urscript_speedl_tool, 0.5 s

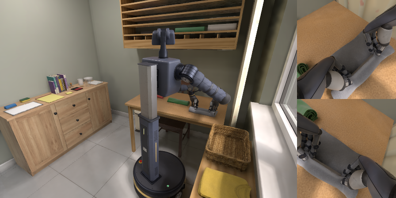R 590 706 1336, -39 86 -34, 40 49 77, 3, tips 15 33 126, 22 50 126, 3 52 126, -13 48 121, -28 49 109. L 472 707 1403, -9 82 -56, -67 -47 -58, 3, tips 16 -34 126, 21 -52 126, 4 -53 127, -13 -47 122, -28 -49 109. Base. Camera 788, -1 39 92, 100 3 0

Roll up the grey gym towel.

speedl(in_tool([0.000, 0.020, -0.004, -0.34, -0.02, -0.05]), a=5) # right
rq_move(154) # right
set_thumb([-0.001, -0.072, 0.007]) # right
set_index([0.002, 0.061, 0.006]) # right
set_middle([0.001, 0.051, 0.003]) # right
set_ring([-0.001, 0.053, 0.002]) # right
set_little([0.000, 0.054, 0.000]) # right
speedl(in_tool([0.000, -0.021, -0.003, 0.32, -0.10, 0.07]), a=5) # left
rq_move(153) # left
set_thumb([-0.004, 0.070, 0.008]) # left
set_index([0.000, -0.062, 0.005]) # left
set_middle([-0.002, -0.047, 0.004]) # left
set_ring([0.001, -0.045, 0.001]) # left
set_little([0.000, -0.052, 0.000]) # left
set_base([0.000, 0.000, 0.000])
